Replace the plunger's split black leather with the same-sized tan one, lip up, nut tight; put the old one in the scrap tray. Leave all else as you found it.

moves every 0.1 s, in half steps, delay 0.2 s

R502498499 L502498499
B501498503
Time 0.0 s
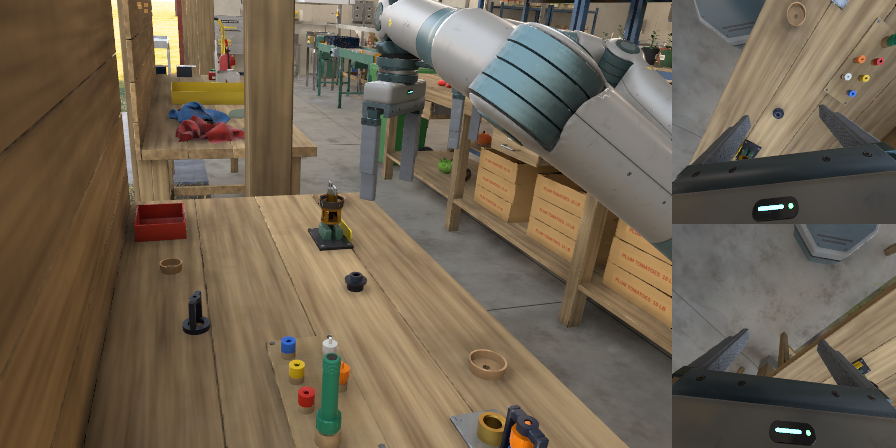C521 R583572585500600500446500416128e667519582 L524567467500600500446500416128e551514387

B504493509
B509487519
B514480529
B519473538
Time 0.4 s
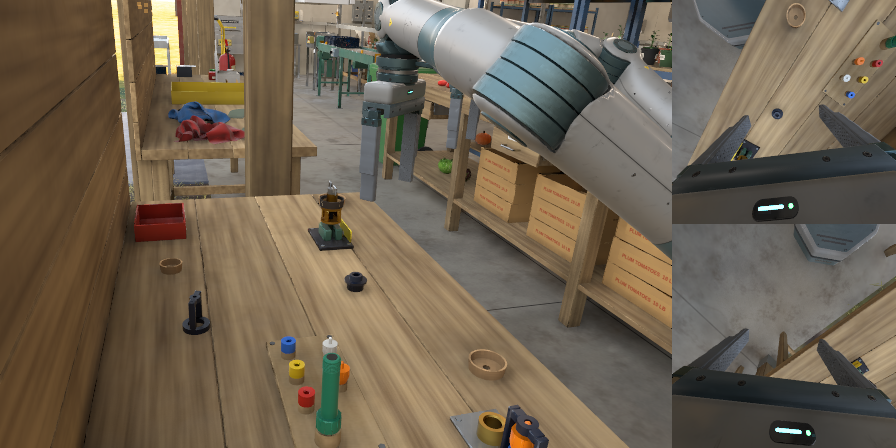C521 R581571584500600500447500415128e666519583 L524567466500600500447500415128e551514387

B523467546
B526463554
B530459562
B533455568
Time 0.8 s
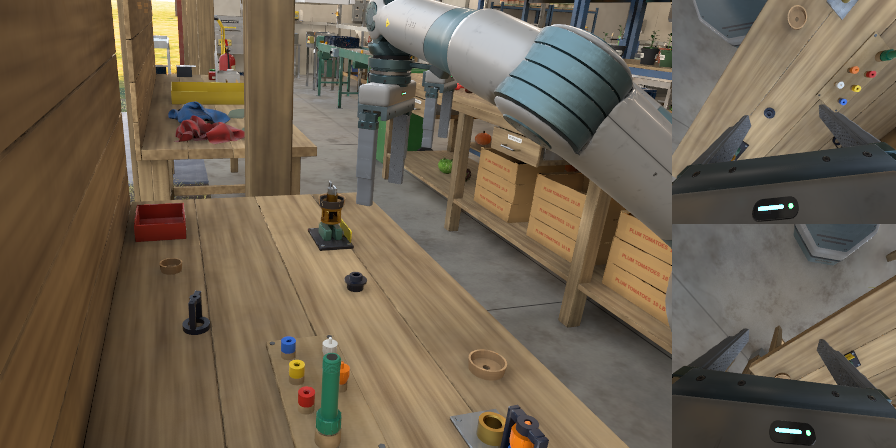C521 R562572586500600500458500409128e649519593 L521567461500600500458500409128e556514386

B536451573
B538448576
B540446579
B541446581
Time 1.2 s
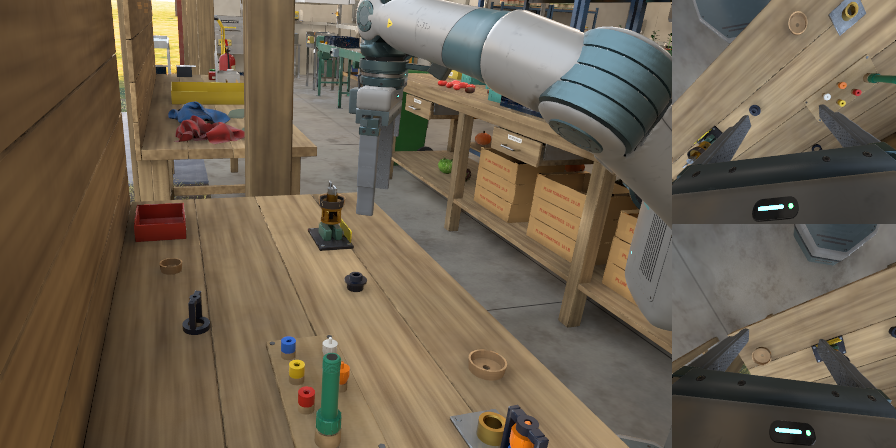C521 R532572581500600500478500403128e617519606 L517567451500600500478500402128e567514384

B542446582
B542446582
B540447580
B538449576
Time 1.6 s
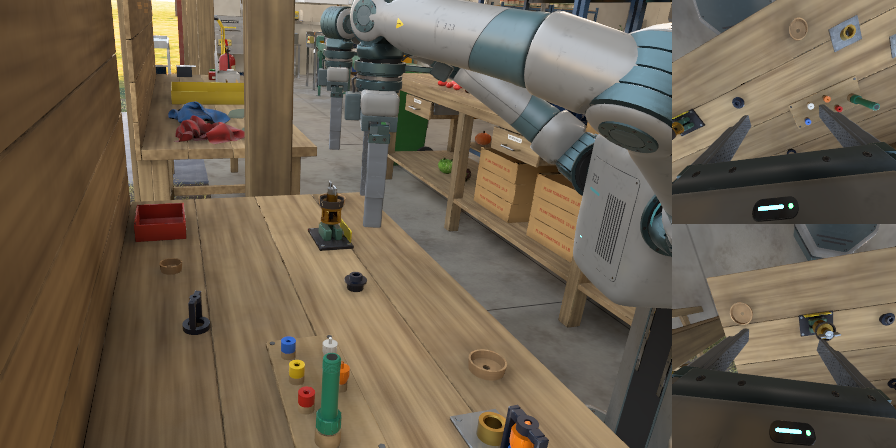C521 R498572569500600500502500400128e575519613 L515567439500600500502500400128e580514386

B536452572
B533455567
B530459561
B526463554
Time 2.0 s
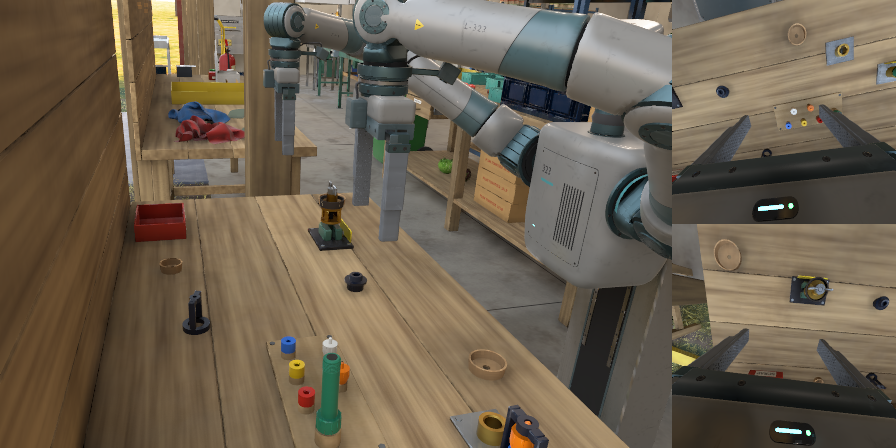C521 R470572550500600500524500403128e534519610 L516567427500600500524500403128e591514390

B522468546
B518474538
B513481529
B508487519
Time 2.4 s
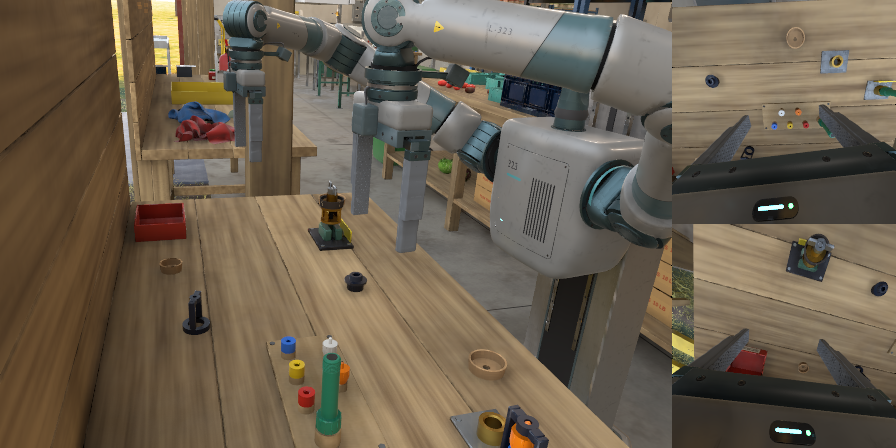C521 R454572534500600500539500408128e506519602 L518567419500600500539500408128e599514395

B504494509
hold
hold
hold
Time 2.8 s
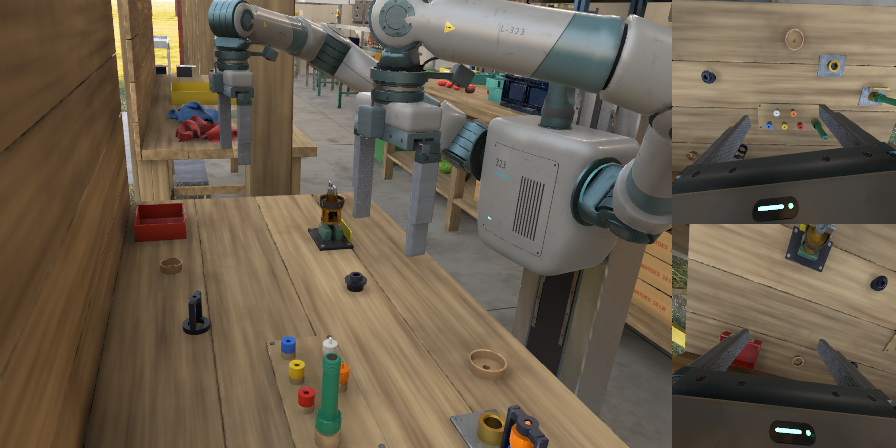C521 R450572528500600500543500410128e496519598 L519567417500600500544500410128e601514397

hold
hold
hold
hold
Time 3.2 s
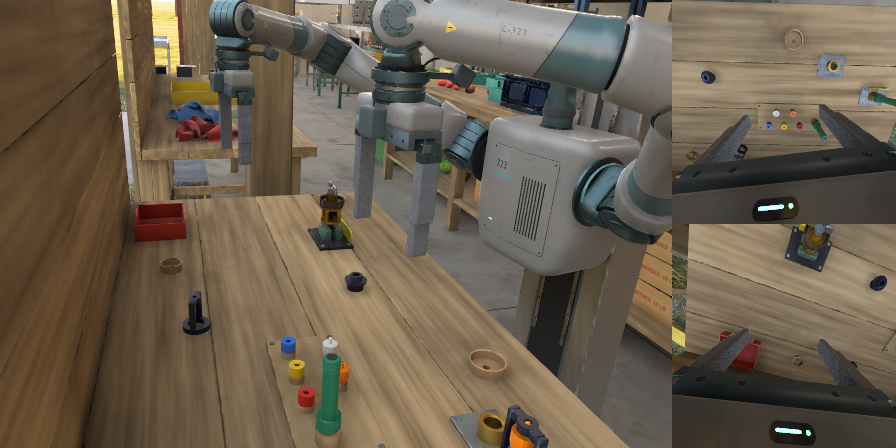C521 R450572528500600500543500410128e496519598 L519567416500600500543500410128e601514397

R525500506500510500460
R551504512500524500460
R588508521500542500460
R616512529500556500460e529478570
R636516532500564500460e536472576
